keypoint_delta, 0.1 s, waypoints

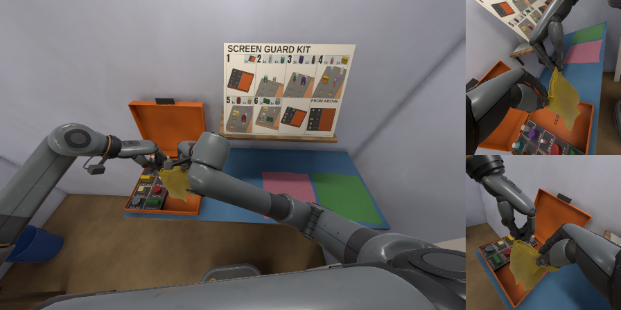R -167 426 306, -34 94 -6, -38 -8 92, 0, tips 17 40 125, 24 54 126, 6 51 126, -13 47 121. L -261 439 311, 12 99 -4, -73 6 -68, 0, tips 19 -49 122, 25 -64 123, 6 -49 125, -13 -51 121. Base. Head -5 50. Camera 718, 0 77 64, 100 0 0

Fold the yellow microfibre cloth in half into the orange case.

R484515493505500492502501501t501514496i499491497m500493497r499501500 L486518493501499496500500497t500484493i500507499m500507496r500500500 B500500500 E501500
